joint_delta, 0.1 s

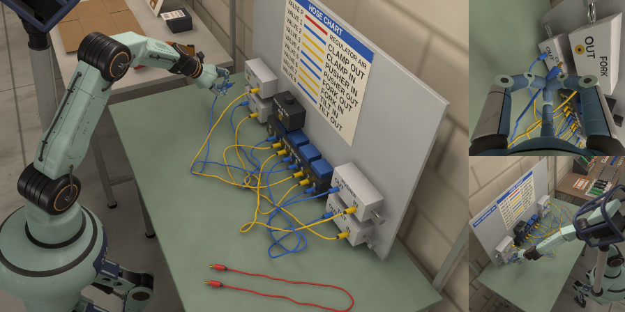R joints -58 30 91 110 -29 -41, 430 536 146, 63 32 -71, 74 -55 40, 2, tips 0 -10 133, 6 3 129, -8 7 133. Torso joints 221. Base. Camera 447 -811 1105, 1 72 -70, 100 -2 0

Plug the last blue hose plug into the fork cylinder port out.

R485522453521442529498t500505496i498499498m507494493 B500500500
